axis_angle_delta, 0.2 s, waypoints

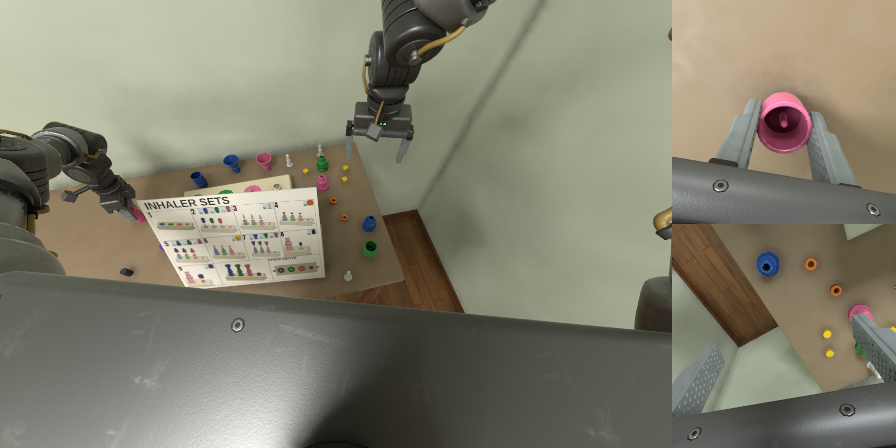R 525 -50 1140, 0 0 -100, 0 100 0, 110. L 445 732 889, -11 18 -98, 87 50 0, 39. Camera 115 6 1540, 47 4 -88, 9 -100 0

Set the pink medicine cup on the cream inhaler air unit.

right position: 0.0 0.0 0.0; rotation: 0.18 -0.04 -0.98 0.1
left position: 0.3 -1.1 1.8; rotation: -0.01 0.01 -1.00 1.5; gripper: 3.4
